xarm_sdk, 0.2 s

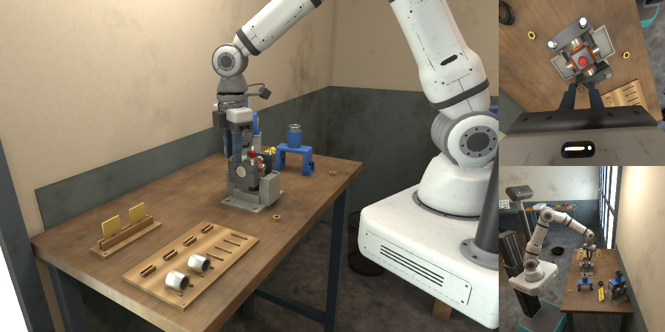R 427 346 131, 0 0 -100, -100 5 0, 24. Base. Camera -253 770 407, 77 -53 -36, -57 -82 -2
arm.set_servo_cartesian([426.8, 346.2, 131.1, -179.8, 0.1, -93.1])
arm.set_gripper_position(186)
base.move(0.0, 0.0, 0.0)

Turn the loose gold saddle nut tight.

arm.set_servo_cartesian([426.9, 346.2, 131.1, -179.7, 0.1, -69.8])
base.move(0.1, 0.0, 0.0)
